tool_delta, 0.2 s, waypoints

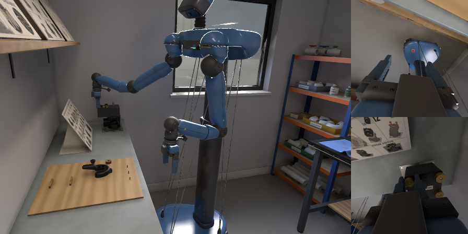R -592 479 1746, 0 100 0, -32 0 95, 28. L -6 587 1043, 0 100 0, -45 0 89, 94. Base. Camera 1541, 1 30 95, 100 -4 0

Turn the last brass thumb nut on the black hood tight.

R510494501499500500499 L503502500500499500500 B500499500
